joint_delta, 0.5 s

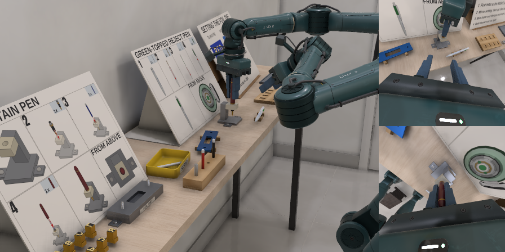R joints 88 15 -90 61 -91 89 168, 578 -89 93, 0 0 -100, 84 -54 0, 15. L joints 69 31 -76 129 34 -78 -118, 442 -5 154, 65 -41 -64, -53 -85 1, 45. Torso joints 344. Camera 145 1498 579, 32 -88 -34, -94 -34 0

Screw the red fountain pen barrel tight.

R501500501499501502499510
